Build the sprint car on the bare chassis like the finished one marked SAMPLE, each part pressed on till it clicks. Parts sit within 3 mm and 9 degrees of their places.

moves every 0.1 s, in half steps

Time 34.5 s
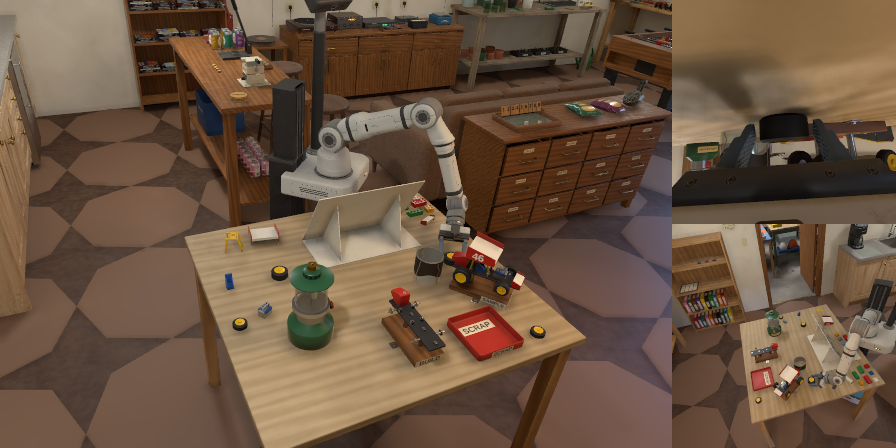C533 R619787638485556418598500482068e589671705

R500500500500500500460
R500500500500500500460
R498500500500500500460
R498500500500500500490
R500500500500500500490
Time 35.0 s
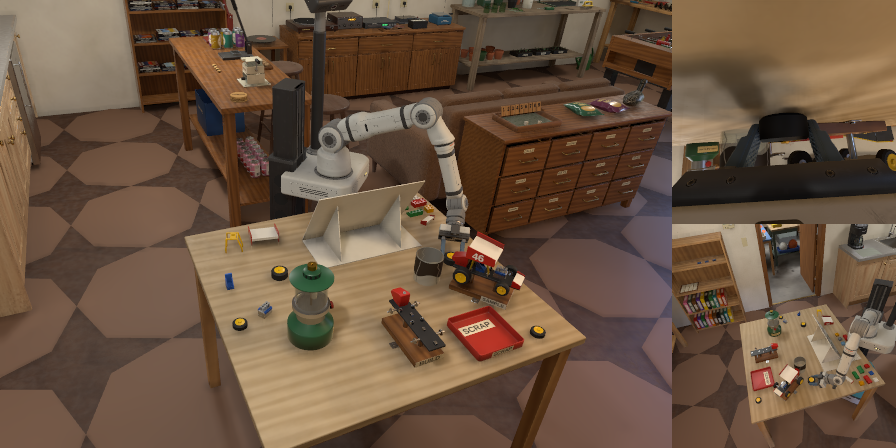C533 R619787638485556418598500482056e589671705

R500500500500500500490
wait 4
R500488500
R498472500502500502500
R494454501505496507500
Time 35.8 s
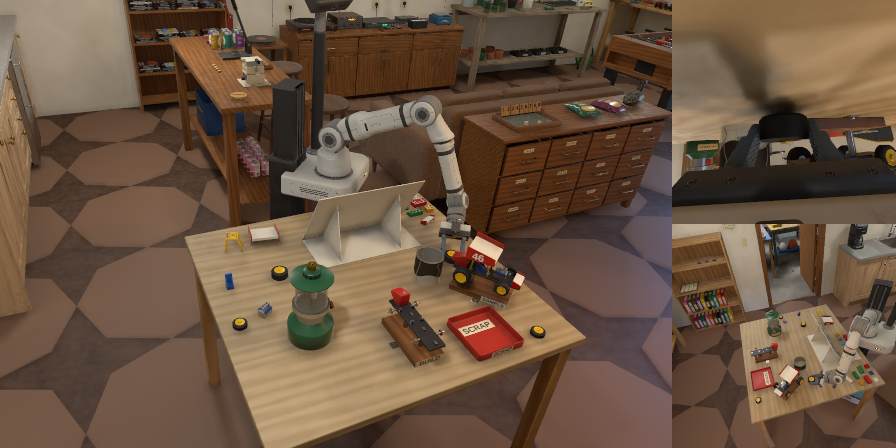C533 R618783638485556419598501482056e588669705

R488444500510492517500
R481434497515488524500
R471428492518486530500
R461426483519484532500
